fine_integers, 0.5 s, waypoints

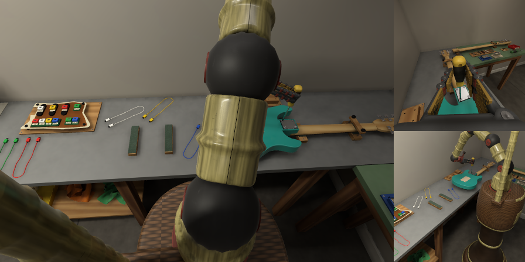R 551 -396 247, -30 -90 -31, -95 31 1, 32. Base. Camera -82 58 832, 62 -7 -78, -8 -100 3
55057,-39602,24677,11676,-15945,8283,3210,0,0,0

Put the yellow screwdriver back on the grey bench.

55329,-39857,24551,10351,-16606,7238,0,-8,8,1
